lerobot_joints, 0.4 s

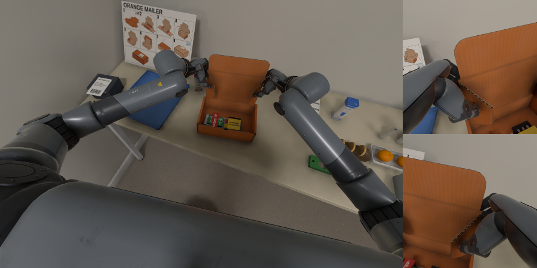R joints 23 39 -33 108 27 -53 62, 633 -105 191, 15 48 -86, 99 -8 12, 24, tips 17 18 124, 26 75 125, 6 44 75, -13 40 67. L joints 31 49 -45 107 34 -44 67, 636 90 192, 10 -50 -86, -99 1 -12, 17, tips 16 -22 123, 25 -67 125, 6 -44 74, -13 -41 66. Torso joints 733. Base. Camera 115 14 671, 49 10 -87, 21 -98 0
{"right_j1.pos": 22.7, "right_j2.pos": 38.7, "right_j3.pos": -33.3, "right_j4.pos": 107.8, "right_j5.pos": 26.7, "right_j6.pos": -52.8, "right_j7.pos": 62.3, "right_grip.pos": 25, "right_thumb_x.pos": 16.7, "right_thumb_y.pos": 18.5, "right_thumb_z.pos": 123.7, "right_index_x.pos": 26.0, "right_index_y.pos": 74.6, "right_index_z.pos": 125.2, "right_middle_x.pos": 5.6, "right_middle_y.pos": 43.9, "right_middle_z.pos": 74.8, "right_ring_x.pos": -13.1, "right_ring_y.pos": 40.2, "right_ring_z.pos": 66.8, "left_j1.pos": 31.4, "left_j2.pos": 48.7, "left_j3.pos": -44.6, "left_j4.pos": 106.5, "left_j5.pos": 34.1, "left_j6.pos": -43.7, "left_j7.pos": 67.3, "left_grip.pos": 17, "left_thumb_x.pos": 16.0, "left_thumb_y.pos": -22.3, "left_thumb_z.pos": 123.3, "left_index_x.pos": 25.3, "left_index_y.pos": -67.2, "left_index_z.pos": 125.0, "left_middle_x.pos": 5.6, "left_middle_y.pos": -43.5, "left_middle_z.pos": 73.8, "left_ring_x.pos": -13.2, "left_ring_y.pos": -40.7, "left_ring_z.pos": 65.8, "t1.pos": 733.4, "forward.pos": 0.0, "left.pos": 0.0, "turn_left.pos": 0.0}

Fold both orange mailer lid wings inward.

{"right_j1.pos": 23.2, "right_j2.pos": 38.5, "right_j3.pos": -33.6, "right_j4.pos": 107.4, "right_j5.pos": 27.0, "right_j6.pos": -52.6, "right_j7.pos": 62.0, "right_grip.pos": 25, "right_thumb_x.pos": 17.8, "right_thumb_y.pos": 18.7, "right_thumb_z.pos": 123.9, "right_index_x.pos": 25.9, "right_index_y.pos": 74.9, "right_index_z.pos": 125.4, "right_middle_x.pos": 5.6, "right_middle_y.pos": 43.9, "right_middle_z.pos": 75.8, "right_ring_x.pos": -13.1, "right_ring_y.pos": 40.2, "right_ring_z.pos": 66.9, "left_j1.pos": 31.1, "left_j2.pos": 48.9, "left_j3.pos": -44.3, "left_j4.pos": 106.7, "left_j5.pos": 34.0, "left_j6.pos": -43.8, "left_j7.pos": 67.4, "left_grip.pos": 16, "left_thumb_x.pos": 17.2, "left_thumb_y.pos": -23.0, "left_thumb_z.pos": 123.2, "left_index_x.pos": 25.1, "left_index_y.pos": -65.4, "left_index_z.pos": 124.5, "left_middle_x.pos": 5.6, "left_middle_y.pos": -43.6, "left_middle_z.pos": 73.8, "left_ring_x.pos": -13.2, "left_ring_y.pos": -40.7, "left_ring_z.pos": 65.9, "t1.pos": 733.4, "forward.pos": -1.4, "left.pos": 0.0, "turn_left.pos": 0.0}
